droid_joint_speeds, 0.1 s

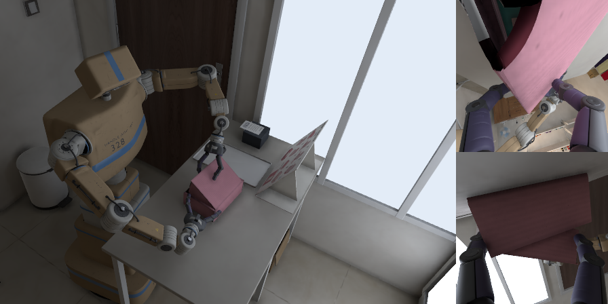R joints 69 21 -99 43 -1 68 -12, 497 -51 73, -8 99 -13, -96 -4 28, 126, tips 0 -74 147, 0 74 147. L joints 103 32 -107 93 -37 23 -35, 460 64 132, 6 -68 -74, 95 -19 25, 58, tips 0 39 146, 0 -36 146. Torso joints 421. Base. Camera 844 -1014 1297, -20 72 -66, 93 35 10

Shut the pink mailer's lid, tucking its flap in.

[0.00, 0.00, 0.00, 0.00, 0.00, 0.00, 0.00, 0.00, 0.000, 0.000, 0.000, 0.000, 0.000, 0.000, -0.15, 0.24, -0.05, 0.66, 0.26, -0.96, -0.16, 0.66, 0.000, -0.013, 0.000, 0.000, 0.000, 0.000, 0.000, 0.000, 0.000, 0.00]
